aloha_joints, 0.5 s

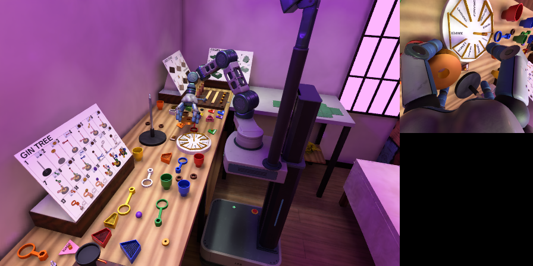R joints 73 -41 32 103 -53 54 -38, 450 -155 118, -4 57 -82, 68 62 40, 126, tips 0 -78 157, 69 0 159, 0 67 159, -80 0 157. Torso joints 593. Base. Camera 90 1104 802, 18 -84 -51, -97 -24 4
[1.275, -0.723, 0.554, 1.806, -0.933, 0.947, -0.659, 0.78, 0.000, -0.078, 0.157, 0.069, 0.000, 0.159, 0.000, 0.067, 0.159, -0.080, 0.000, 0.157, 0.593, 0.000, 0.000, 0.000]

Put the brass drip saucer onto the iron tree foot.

[1.253, -0.681, 0.545, 1.805, -0.910, 0.860, -0.542, 0.66, 0.000, -0.067, 0.158, 0.064, 0.000, 0.159, 0.000, 0.062, 0.159, -0.062, 0.002, 0.159, 0.593, 0.000, 0.000, 0.000]
